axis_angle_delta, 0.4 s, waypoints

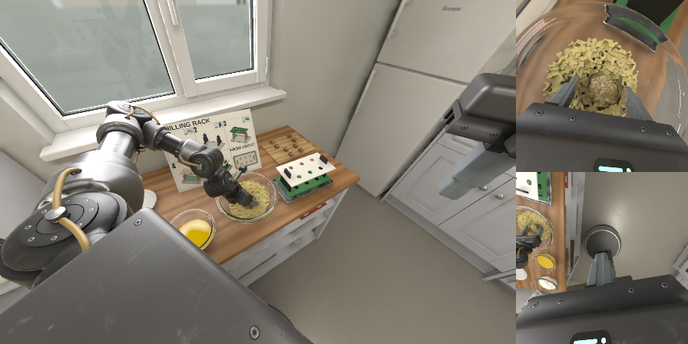R 376 -83 470, 0 0 -100, 0 -100 0, 0. L 445 318 60, 53 -10 -84, -21 -98 -1, 78. Base. Head 34 46. Camera 117 46 643, 58 39 -72, 57 -83 0

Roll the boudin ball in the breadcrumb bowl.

right position: 0.0 0.0 0.0; gripper: 0.0
left position: -0.3 -0.3 -1.4; rotation: -0.05 -0.01 -1.00 11.9; gripper: 6.7
base: 0.0 0.0 0.0
head: -0.1 -0.1
